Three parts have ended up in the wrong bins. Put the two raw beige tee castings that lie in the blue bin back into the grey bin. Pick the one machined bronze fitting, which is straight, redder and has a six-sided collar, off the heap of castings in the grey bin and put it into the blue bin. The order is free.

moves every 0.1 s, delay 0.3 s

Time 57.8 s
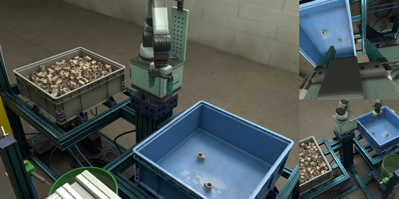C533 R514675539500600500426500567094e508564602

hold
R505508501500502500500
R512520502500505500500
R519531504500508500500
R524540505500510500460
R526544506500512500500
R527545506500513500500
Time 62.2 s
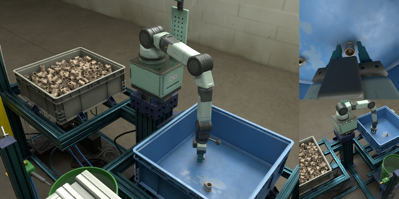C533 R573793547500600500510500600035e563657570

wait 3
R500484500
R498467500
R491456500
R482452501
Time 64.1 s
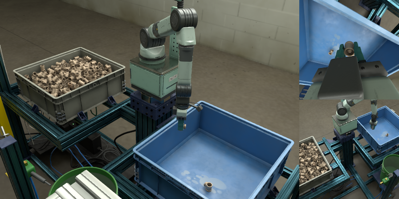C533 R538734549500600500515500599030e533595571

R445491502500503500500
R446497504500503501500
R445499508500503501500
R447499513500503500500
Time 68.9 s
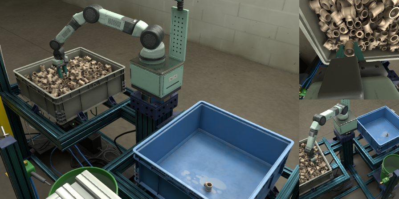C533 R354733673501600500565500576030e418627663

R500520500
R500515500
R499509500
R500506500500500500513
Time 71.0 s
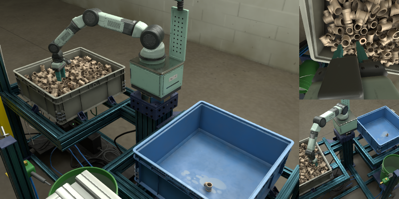C533 R354735674500600500519500598043e419627667

R508501511500481500500
R508501512500481500500
R507503512500481500500
R508505512500483499500
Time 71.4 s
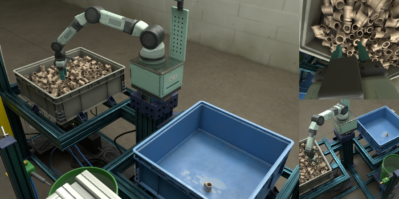C533 R358735679500600500490500600050e422626673

R508509511500488499500
R506512510500493500500
R503508506
R501502502
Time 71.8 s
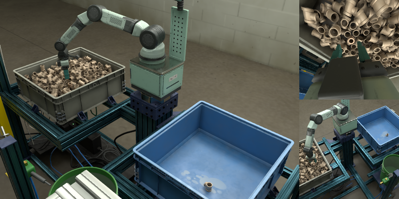C533 R361737684500600500466500594050e424627678

R500500500500500500500
hold
R500500500500499500500
R500501500501492499500
R501502499501485498500
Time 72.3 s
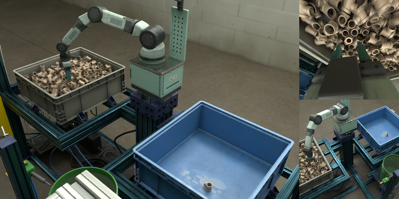C533 R362739685500600500463500593050e424628679

R501503499501482497500
R501503500502483497500
R501503499502482497500
R501503500502482497500
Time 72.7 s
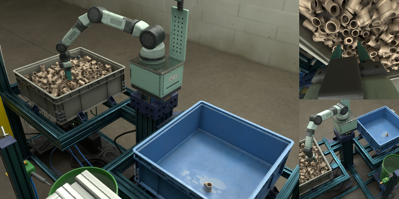C533 R362740685503600502447500585050e424629679

R501502501503482498500
R501502500503482498500
R500502500503482498500
R500503500503482498500
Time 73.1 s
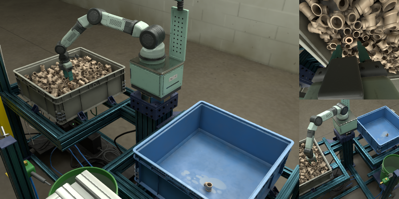C533 R363741685506600506426500567050e423631678

R500503500503483498500
R500503501503483499500
R500502501503482499500
R500502501503482499500
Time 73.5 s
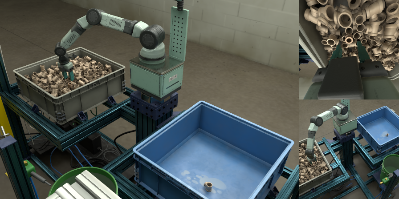C533 R363742685506599512410500544050e422632676

R500502500504482499500e500499500
R499502500504482500500e500498500
R499503500503482500500
R499502500503482500500
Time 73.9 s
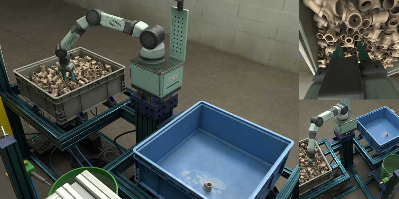C533 R363743686504598518402500521050e422631675

R499502501503483500500
R499504501503484500500
R500515500502489500500
R500524499501496501500
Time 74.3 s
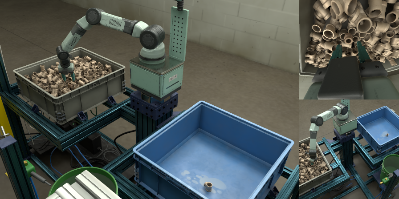C533 R362744686498597524400500491050e422630675

R500523499
R500516500
R500509500
hold
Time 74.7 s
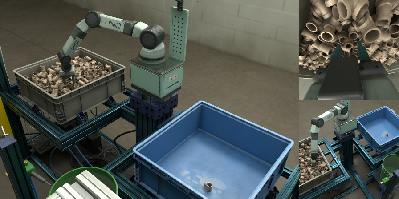C533 R362752686495597525402500481050e420635673

hold
R500500500500499500460
R500500500500499500460
R500500500500500500460
R500500500500500500464
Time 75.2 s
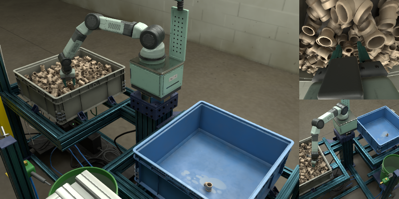C533 R362755686494597525402500480050e420637673

hold
hold
hold
hold
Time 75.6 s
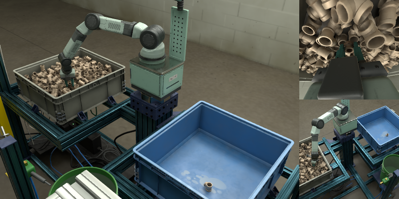C533 R362755686494597525402499480029e420637673

R502485498
R504470495
R510460487
R518461477
R524465468e509456485
R528475464
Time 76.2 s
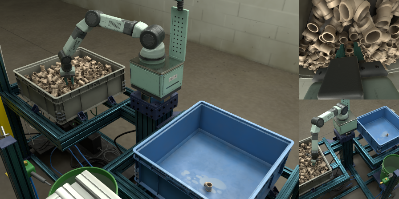C533 R364746684494597525402499480029e422626672

R531482460
R532488459
R533493459
R534495456500500499500
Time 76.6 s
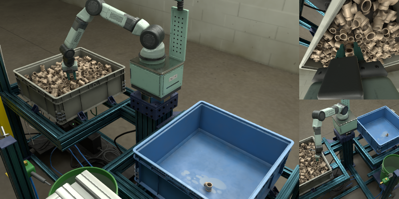C533 R375733669494597525402499480029e425608663

R533498458e504487469
R534500458e504489468
R534500457500499500500e505490464
R534499459
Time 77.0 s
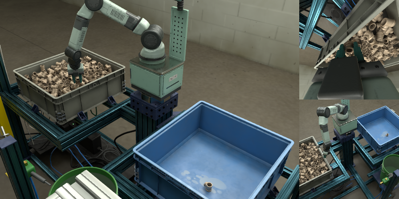C533 R389730651494597526402500480029e427600648

R535500460
R535500460
R535500460
R536500461500499499500
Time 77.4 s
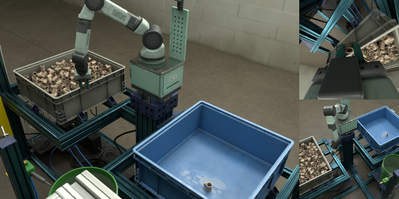C533 R404730632494596526402499479029e430596631

R537500461
R538500460500499500500e514498467
R538500461
R538500462
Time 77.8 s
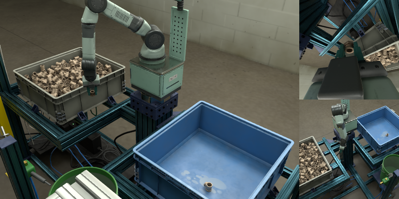C533 R420730614494596526402500478029e435594614

R539500463
R539500463499499499500
R540500463
R541500464500499500500
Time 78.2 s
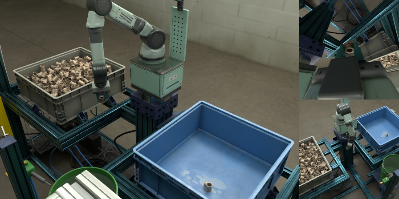C533 R436730597494596526403500477029e442594600

R541500464e518505474
R540500466
R542500465500499499500
R542500466
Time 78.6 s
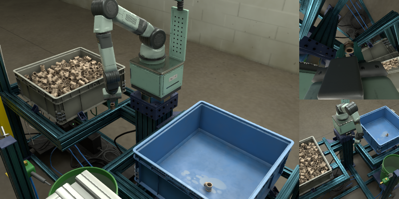C533 R454730580493597525403500476029e451596587

R543500467
R544500468500499500500
R545500469e523510479
R546500470e522511480
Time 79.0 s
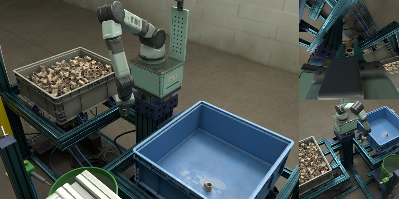C533 R472730565494596526403500475029e460599577

R545499473e524510482
R547500475499499500500e527511482
R549501477
R550503479
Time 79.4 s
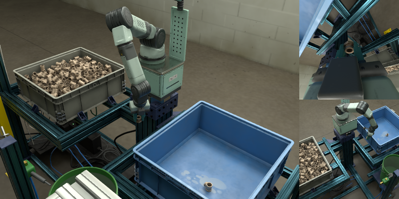C533 R492730551493596526403500474029e471603568

R550508481
R547515483500499500500
R545524484
R542531485
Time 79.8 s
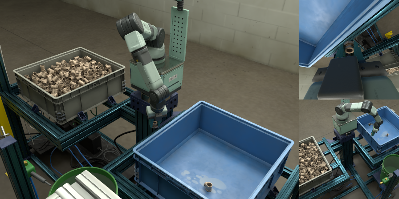C533 R513731541493597525404499474029e485610559

R538536486
R533539487499499499500e525543488
R529542489
R527546490
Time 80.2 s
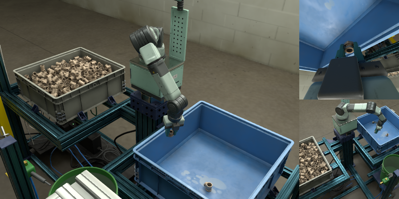C533 R533742534492596526404499473029e499625552

R525547490
R523547491
R521547492
R518547493
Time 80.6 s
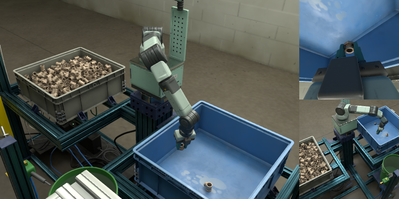C533 R546761529493596525404500472029e510646549

R513541494
R509535496
R505526496
R502519498
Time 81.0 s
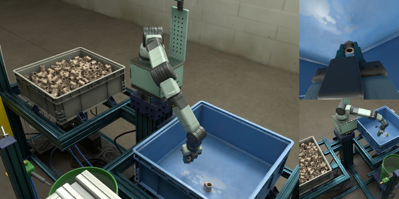C533 R554782526493596525404500472029e521668552

R500512499
R500507500500500500527
hold
hold
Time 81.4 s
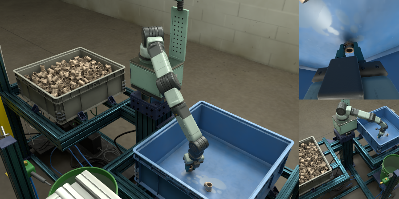C533 R556792525493597525404500472029e525679556

R500500500
hold
hold
hold
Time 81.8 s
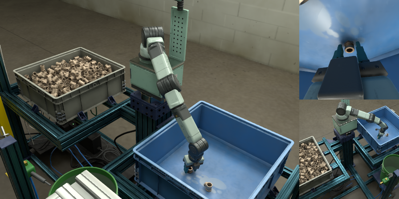C533 R556793525493597525404500472055e525680557

hold
R500487499497499499500
R501475497494497498500e487461485
R502471494490495497500e487454485
R504475493487495496500
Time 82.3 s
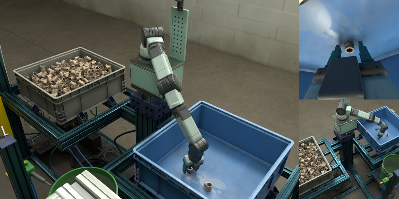C533 R557792525493597523404500472056e524676555

R508479488485494494500
R512486484485494494500
R516492481485494493500
R518496480485493493500
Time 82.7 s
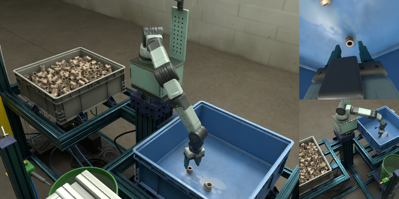C533 R558781521498600504407500464056e521657551

R518498478484493493500
R518500478485494492500
R519502479486494492500
R520503478487494493500
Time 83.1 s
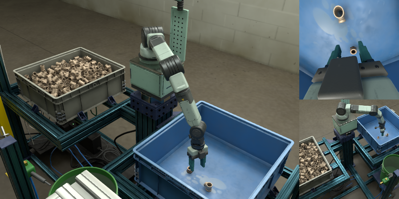C533 R566778512509598481411499455056e531651552

R519503481492496495500
R514505485
R505505491
R501501496499500500500
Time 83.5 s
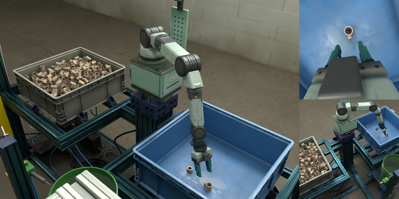C533 R574779504521592466415500448056e548653559

hold
R501500500
hold
hold
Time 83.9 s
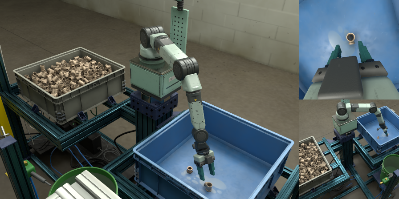C533 R575780502521591465415500448056e545656558

R502509492
R505518483500501500500
R503520481
R503521486
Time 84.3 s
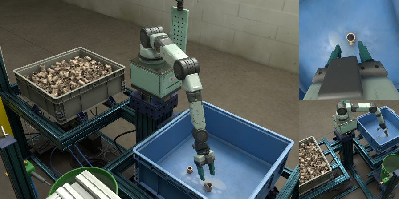C533 R576782500521591465415500448056e541659557

R504518491
R502513494
R500507497
R500503499
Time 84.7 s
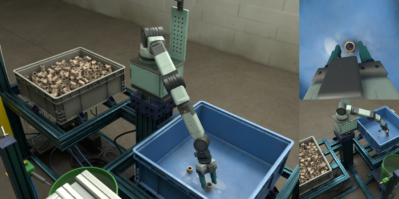C533 R578791494520592465414500449056e530677557

hold
R500500500500500500460
R500499500500500500460
R500499500500500500460
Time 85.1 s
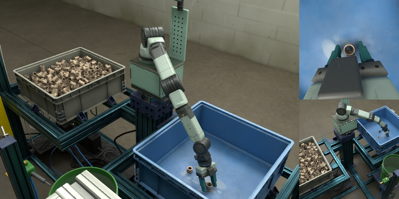C533 R578793494521591465414500449056e530681558

R500500500500500500460
R500500500500500500470
hold
hold
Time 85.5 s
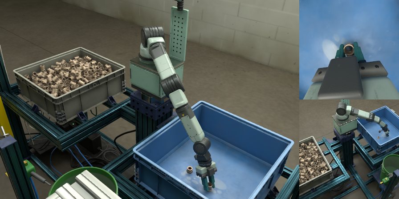C533 R578793493521591465414500449030e530680558

hold
R500484500
R499468501
R490456504
R479453509
R472452512
